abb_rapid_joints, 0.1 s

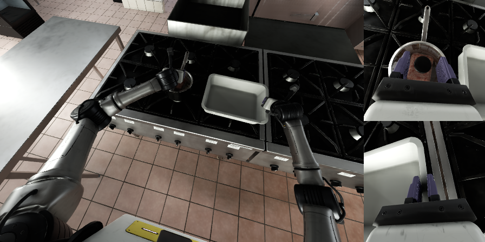R joints 41 37 -35 81 -148 52 30, 706 -343 136, 77 5 -64, -3 -99 -11, 16. L joints 60 32 -64 91 -162 65 60, 703 171 218, 84 1 -54, 1 -100 0, 60. Torso joints 486. Base. Camera 218 16 697, 40 11 -91, 26 -97 0
T_ROB_R: MoveAbsJ [40.7,36.8,-34.5,80.6,-147.7,52.5,29.6], vmax, fine, tool0;
T_ROB_R: g_MoveTo 15.8;
T_ROB_L: MoveAbsJ [60.2,31.7,-64.2,91.4,-162.5,64.9,59.9], vmax, fine, tool0;
T_ROB_L: g_MoveTo 60.2;
Set_torso [485.6];
Set_base [0.0,0.0,0.0];

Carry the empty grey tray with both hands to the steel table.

T_ROB_R: MoveAbsJ [40.7,36.8,-34.6,80.6,-147.9,52.5,29.6], vmax, fine, tool0;
T_ROB_R: g_MoveTo 13.0;
T_ROB_L: MoveAbsJ [61.4,31.2,-64.1,95.1,-161.3,69.8,60.6], vmax, fine, tool0;
